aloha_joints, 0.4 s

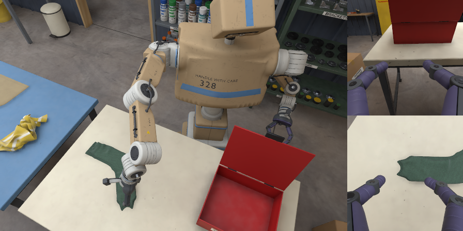R joints 104 10 -130 38 -79 21 -78, 543 -367 148, 8 -27 -96, -96 -27 0, 66, tips 0 -41 146, 0 41 147. L joints -56 -4 41 122 -52 26 97, 200 311 74, 93 -33 -17, -33 -94 1, 58, tips 0 38 146, 0 -37 147. Torso joints 515. Base. Camera 802 -158 1025, -59 -5 -80, -9 100 1
[-0.979, -0.073, 0.721, 2.124, -0.914, 0.458, 1.688, 0.46, 0.000, 0.038, 0.146, 0.000, -0.037, 0.147, 1.808, 0.175, -2.266, 0.671, -1.378, 0.359, -1.369, 0.52, 0.000, -0.041, 0.146, 0.000, 0.041, 0.147, 0.515, 0.000, 0.000, 0.000]

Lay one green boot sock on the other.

[-0.979, -0.073, 0.721, 2.125, -0.914, 0.457, 1.688, 0.46, 0.000, 0.039, 0.146, 0.000, -0.037, 0.146, 1.690, 0.143, -2.328, 0.569, -1.313, 0.395, -1.379, 0.69, 0.000, -0.052, 0.146, 0.000, 0.052, 0.147, 0.515, 0.000, 0.000, 0.000]
